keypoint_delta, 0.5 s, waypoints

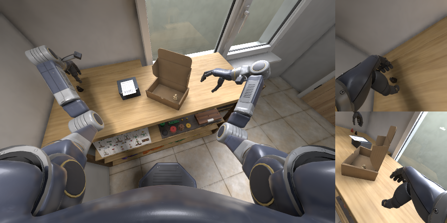R 236 472 475, -35 93 5, -65 -28 70, 72, tips 15 3 124, 21 90 126, 4 90 126, -13 91 121, -27 93 108. L -520 450 519, -5 100 6, 46 8 -88, 56, tips 15 -12 125, 21 -82 126, 4 -82 125, -12 -83 122, -27 -85 109. Base. Head 0 58. Camera 1377, 0 85 53, 100 0 0

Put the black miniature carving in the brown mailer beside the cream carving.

R501500500502501497496499503t500500500i500500500m500500500r500500500l500499500 L432540511511501503489499501t500500500i500500500m500500500r500500500l500499500 B500501500 E499500
